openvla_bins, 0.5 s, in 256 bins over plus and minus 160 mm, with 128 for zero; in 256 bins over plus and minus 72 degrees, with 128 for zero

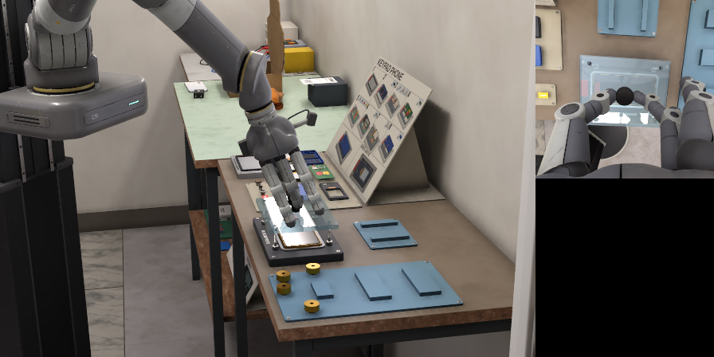R 54 35 1826, 35 87 35, 16 31 -94, 24, tips 0 -25 175, 30 98 175, 0 22 177, -30 96 176. Camera 1523, -2 -95 -32

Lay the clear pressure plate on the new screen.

128 134 130 126 128 127 16 128 128 128 128 128 128 128 128 128 128 128 128
